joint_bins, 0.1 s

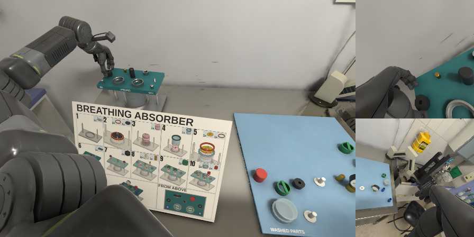R joints 121 65 -60 94 89 -115 28, 363 -386 484, 0 0 -100, 100 0 0, 96, tips 15 -12 123, 21 106 124, 4 106 125, -13 107 122, -28 104 102. L joints 128 95 -118 71 73 -63 18, 363 743 172, -1 0 -100, -77 -64 1, 54, tips 16 -8 125, 23 -78 126, 6 -77 125, -10 -40 66, -22 -39 59. Torso joints 380. Base. Head 41 45. Camera 51 54 552, 53 47 -71, 66 -75 0

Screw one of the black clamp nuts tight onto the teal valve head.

128 128 128 128 128 128 128 255 128 128 128 128 128 128 128 128 128 128 128 128 128 128 128 126 124 127 124 124 128 140 104 128 127 128 128 128 128 128 128 128 128 128 128 128 128 128 128 128 128 128 128 128
